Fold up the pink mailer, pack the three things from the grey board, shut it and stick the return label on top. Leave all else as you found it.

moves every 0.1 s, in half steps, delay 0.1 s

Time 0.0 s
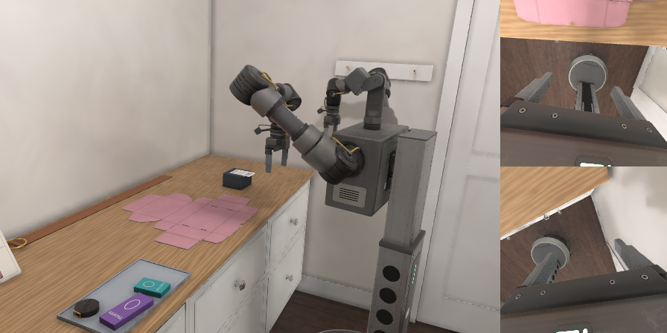C516 R615619800500600500556500583110e657535754 L531616636500600500556500583110e501531583

hold
R500496500 L500496500
R500486500e500488500 L500486500e500488500
R500474500e500472500 L500474500e500474500
R501460498e500460500 L501462498e500460500
R501450498e501454498 L501452498e501454498
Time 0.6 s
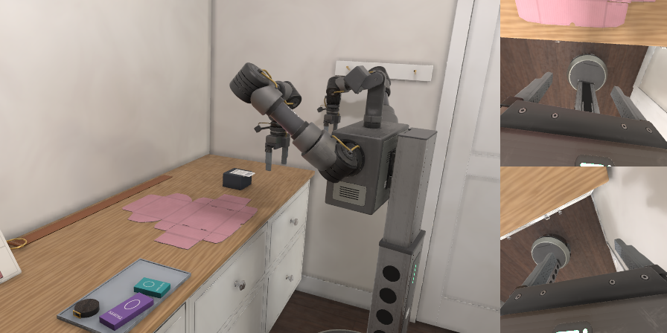C516 R615616801500600500556500583110e656532754 L531613636500600500556500583110e502528583

R501442498e499450497 L500444500e503450497
R500450500e499452497 L500448500e503452499
R500456500e500456500 L500454500e500454500
R500454500e500456500 L500454500e500454500
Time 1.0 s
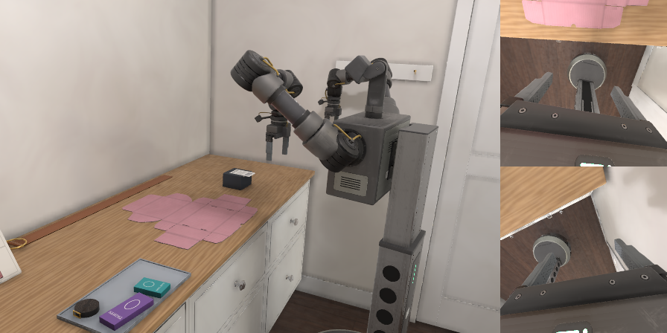C516 R615605800500600500556500583110e656522753 L531603636500600500556500583110e502518582

R500456500e500456500 L500458500e500456500
R500458500e500456500 L501458498e500458500
R501458498e500458500 L501458498e500458500
R500456500e500458500 L500456500e500458500
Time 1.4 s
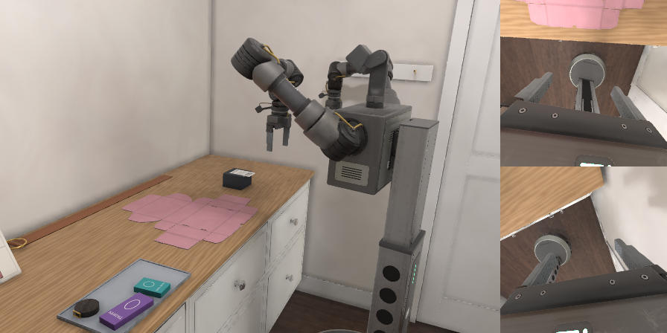C516 R615597800500600500556500583110e656514753 L531594636500600500556500583110e502509582

R500458500e500458500 L500458500e500458500
R500458500e500458500 L500458500e500458500
R500458500e500458500 L500458500e500458500
R500460500e500460500 L500460500e499460502
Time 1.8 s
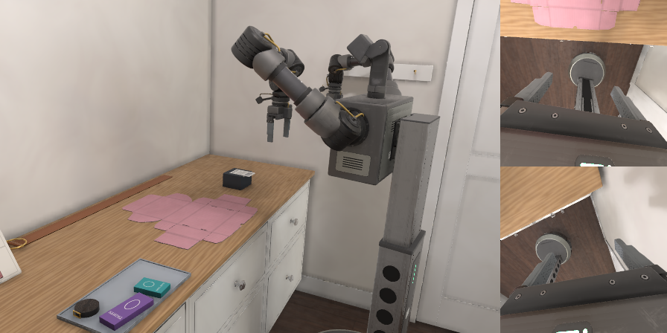C516 R615588800500600500556500583110e656505753 L531585636500600500556500583110e502501582

R500460500e499460502 L500460500e499460502
R501468498e501462503 L501468498e497462503
R500478500e503472505 L501478498e494472504
L500492500e497488503
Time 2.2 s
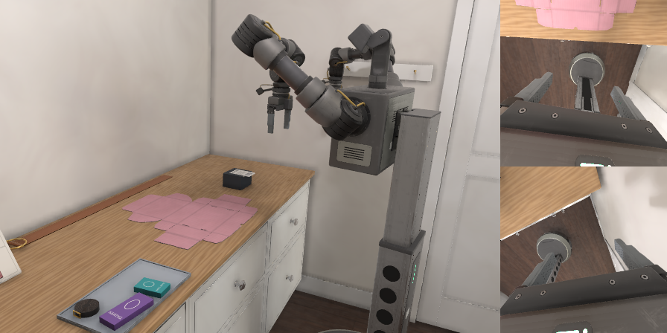C516 R615581801500600500556500583110e656497754 L531578636500600500556500583110e502492582

hold
hold
hold
hold
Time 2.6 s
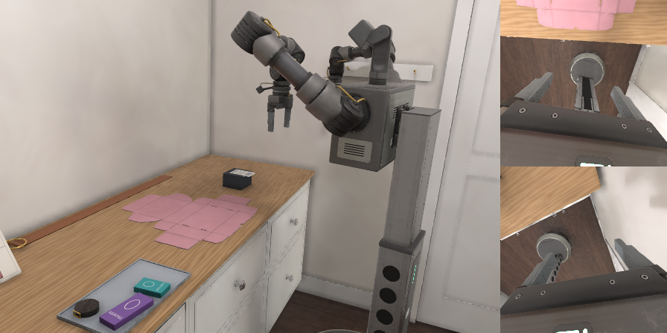C516 R615579801500600500556500583110e657495754 L531576636500600500556500583110e502491583

hold
B503500506
B511500521
R494500500 L496500499 B520501539
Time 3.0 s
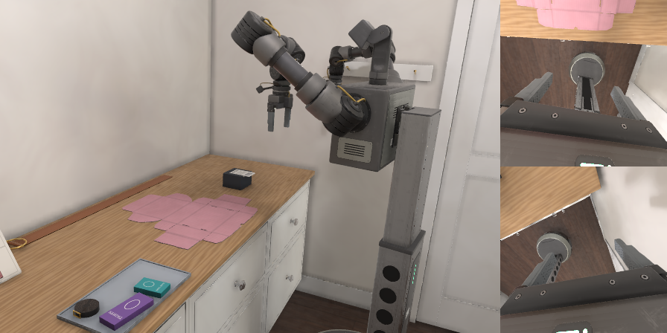C516 R614579801500600500555500583110e656495754 L531576636500600500555500583110e501491582

B527501554
B531502561
R489500496 B533502564
B531502561
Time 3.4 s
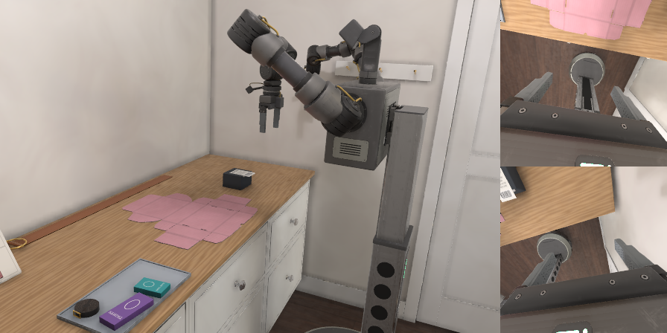C516 R584579803500600500545500589110e626495762 L522576629500600500545500589110e498491570

B526501550
B518501535
R510498501 B509500518
R510498503
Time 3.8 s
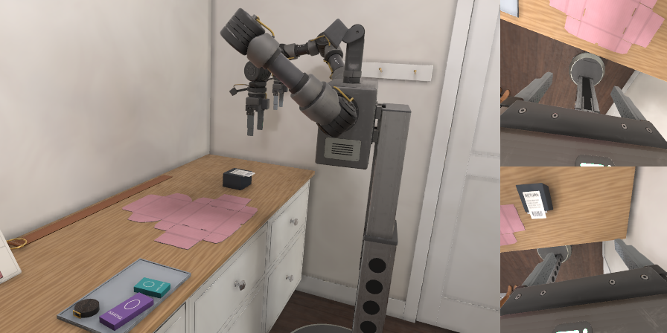C516 R539579798501600500529500596110e593495766 L508576616500600500529500596110e496491557

R511498504
L506498502
hold
hold
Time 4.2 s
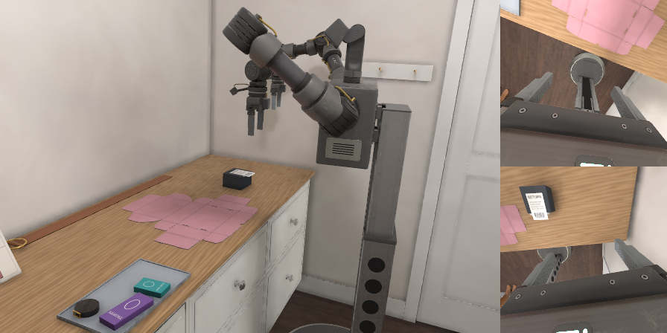C516 R539579798500600500528500596110e592495766 L509576616500600500528500596110e496491556

hold
R502500501
R509500505
R516500509499502502500
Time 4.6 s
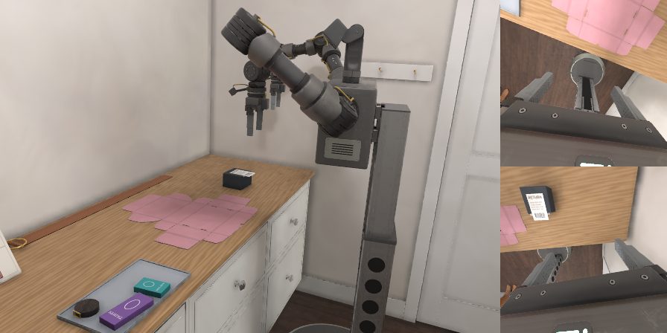C516 R538579798500600500528500596110e592495766 L508576616500600500528500596110e496491556

R521500513501502504500
R528502517501502504500
R535504522501502504500
R541506524501502504500
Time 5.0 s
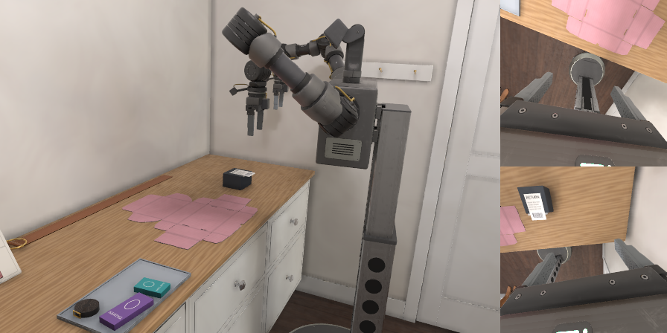C516 R541579800498600500529500596110e597496768 L508576616500600500528500596110e496491556

R546512525500502506500
R551518525500502506500e557516512
R555526524499502508500e561522513
R555532520498502508500
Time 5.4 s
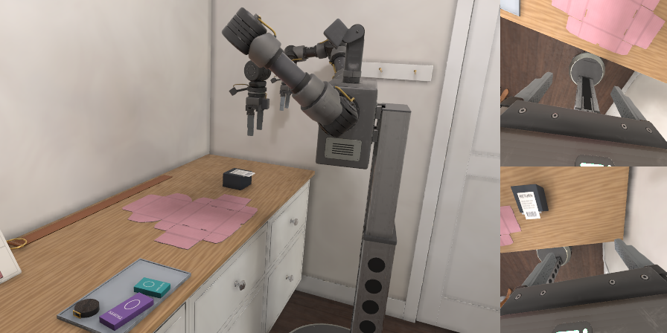C516 R551582806494600500530502595110e607499771 L508576616500600500528500596110e496491556

R552540515495500509500
R548550509495498509500
R542562501494496511500
R532570491494492511500
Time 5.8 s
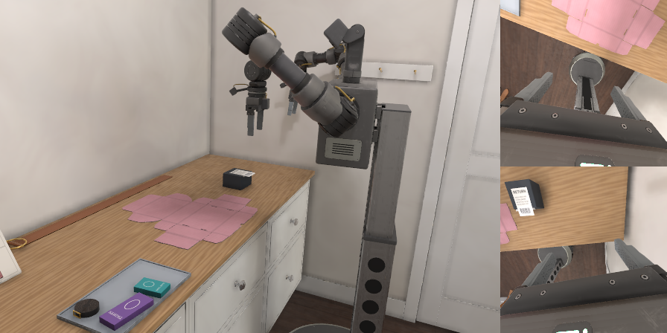C516 R562590809487599497530506595110e620507774 L508576616500600500528500596110e496491556

R520576483493488510500e551574518
R505580472492486512500e540582519
R487582462492484512500e527586519
R471582453494480513500e515588518
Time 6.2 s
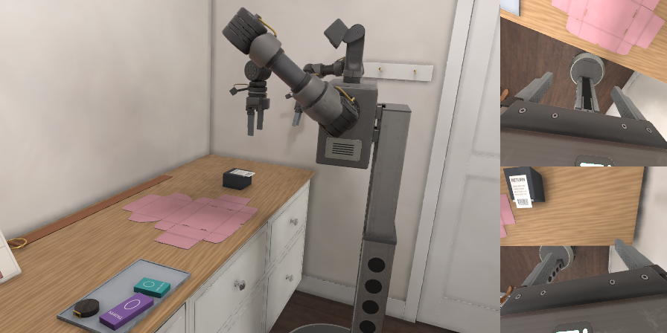C516 R567605806479597491522514597110e631522778 L509576616500600500528500596110e496491556

R456582442494474513500e498590518
R440576432493470515500e484590518
R425566426495468515500e473586519
R412556419499464516500
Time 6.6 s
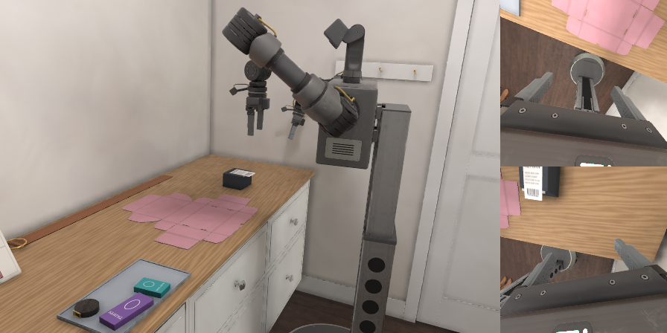C516 R560620796473595483506519598110e632541782 L508576616500600500528500596110e496491556

R404544413501460515500
R399530409505458516500e434566510
R395518408507458517500e422542508
R393504407511456518500e417528505
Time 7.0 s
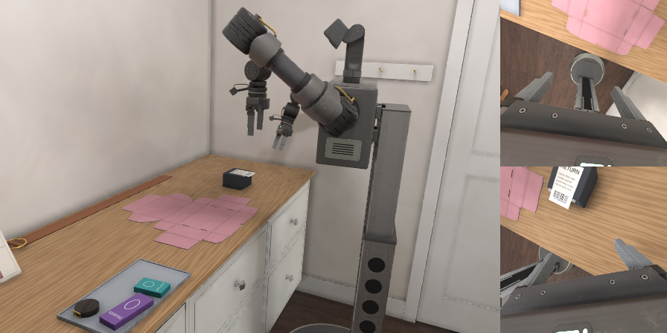C516 R539632777468591474474518595110e620557784 L508576616500600500528500596110e496491556

R395496403511456518500e407522502
R394496391508458513500e390516496
R394500378506462508500e371506488
R400500373505466504500e364496479
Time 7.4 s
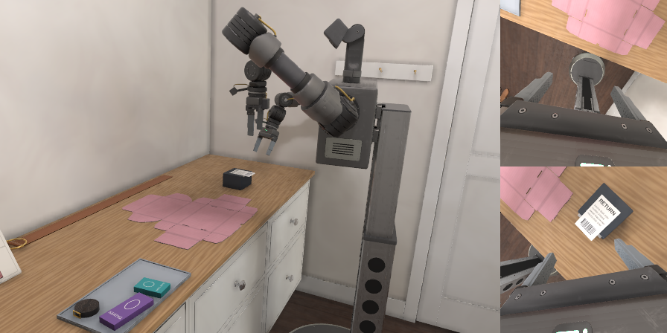C516 R517632757466589470445507583110e601562785 L508576616500600500528500596110e496491556

R411494379508470502500e364480471
R423488391512472502500e377468465
R438482406516472501500e383456458
R448480420520474502500e393446455
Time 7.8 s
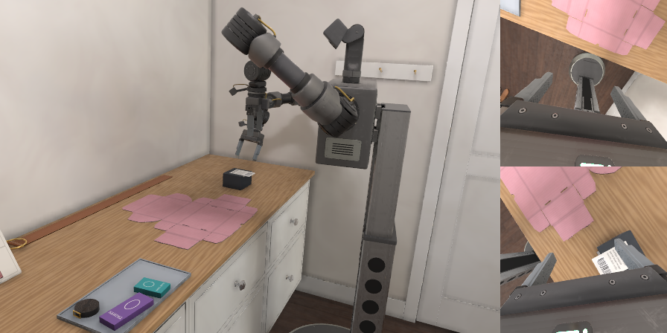C516 R500632735471590468429503570110e574558779 L508576616500600500528500596110e496491556

R456480435522476503500e408440454
R460478449522480505500e423438452
R464478461522482505500e434436451
R471478472522486503500e441442449
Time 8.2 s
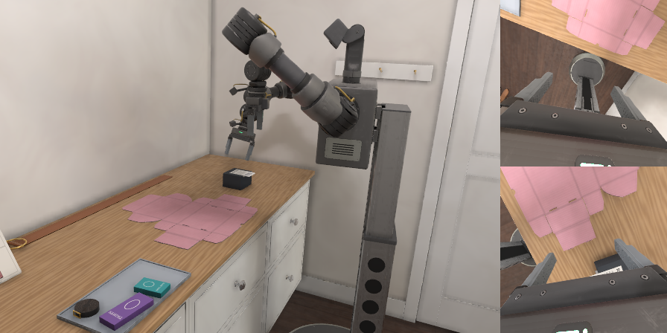C516 R490628720475594476418492556110e554547769 L508576616500600500528500596110e496491556

R475478479522488503500e453446456
R479480487520490504500e463448459
R482482492516492503500e470456463
R485484495514494502500e475464467
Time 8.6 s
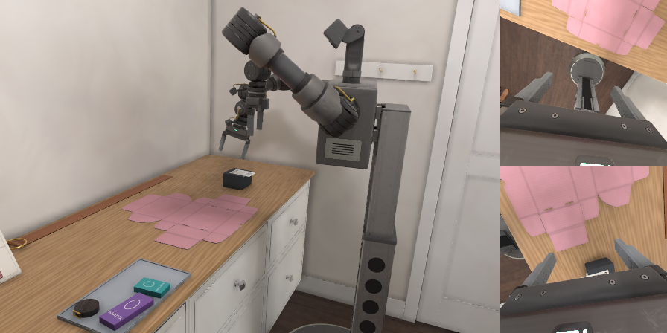C516 R483623714474596489413481545110e544535760 L508576616500600500528500596110e497491556

R489488496511494504500e483474476
R492492499508496502500e489478482
R496494499504498501500e495488490
hold
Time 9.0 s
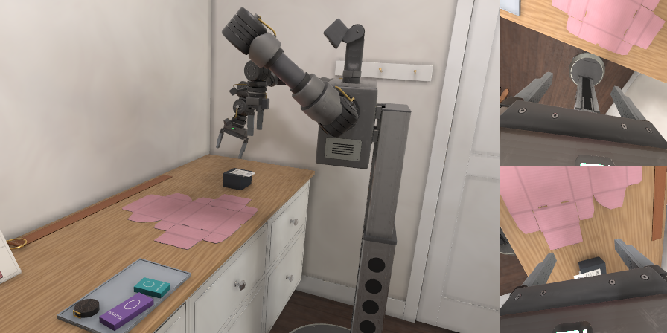C516 R481621713473596496411476540110e540529755 L508576616500600500528500596110e496491556

hold
hold
R492520504500500500460 L485516500499474502460
R486542506500500500460 L467532498497448503460
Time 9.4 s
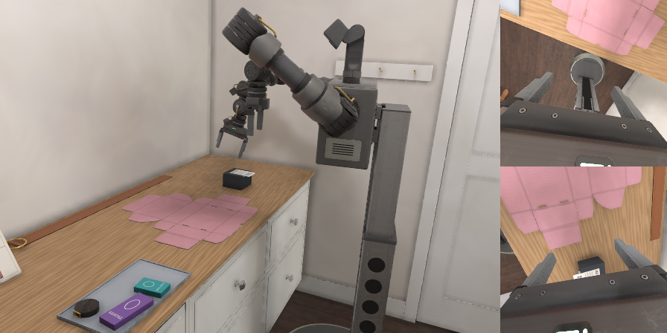C516 R480620713472596497411476539110e540529754 L508576616500600500528500596110e497491556

R478564510500500500460 L447552496495420503460
R473576512500500500460 L432562495495404503460e470538516
R473584512500500500460 L424572495495396503460e476530517
R473584512500500500460 L425570493495394503460e476534515
